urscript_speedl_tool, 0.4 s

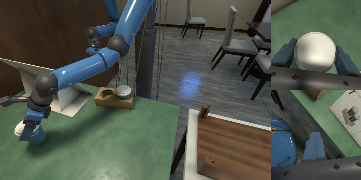R -269 450 772, 9 80 -60, -75 -34 -57, 0. L -436 443 300, -59 77 -25, -38 0 92, 82. Base. Camera 557, -1 65 76, 100 2 0

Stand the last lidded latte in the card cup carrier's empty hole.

speedl(in_tool([0.000, 0.000, 0.000, 0.00, 0.00, 0.00]), a=5) # right
rq_move(254) # right
speedl(in_tool([-0.037, -0.051, -0.189, -0.02, -0.01, 0.03]), a=5) # left
rq_move(65) # left
set_base([0.000, 0.000, 0.002])
